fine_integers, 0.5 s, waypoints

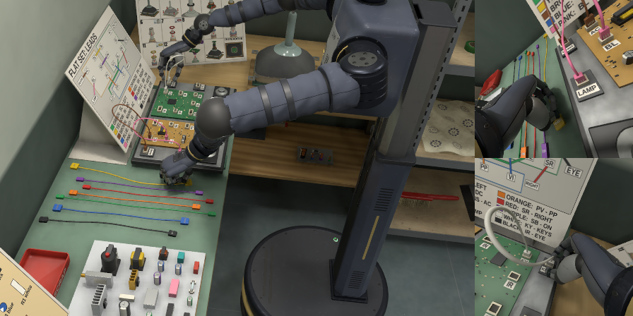R 605 -369 824, 2 39 -92, 100 -1 2, 12, tips 15 28 124, 16 66 125, 7 44 74, -10 40 66, -21 39 59. L 508 99 758, 0 1 -100, -99 -16 0, 0, tips 17 -40 106, 19 -50 108, 7 -45 63, -10 -43 56, -22 -42 51. Base. Camera 308 1279 1899, 1 -76 -65, -99 -8 7
60459,-36912,82367,-20179,-19993,-4250,1210,1532,2782,12416,1551,6604,12546,666,4379,7386,-970,4017,6604,-2127,3918,5942,50761,9858,75790,-23862,20394,102,0,1732,-4026,10643,1935,-5027,10761,667,-4484,6291,-1040,-4269,5576,-2202,-4153,5055,0,0,0

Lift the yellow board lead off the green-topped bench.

60508,-36870,82306,-20174,-19983,-4238,1194,1530,2741,12435,1546,6581,12545,662,4386,7403,-972,4016,6566,-2110,3919,6008,50671,12045,75484,-23882,20349,103,49,1854,-4645,10323,2037,-4439,10433,665,-4462,6266,-1065,-4261,5608,-2157,-4156,5039,4,0,3
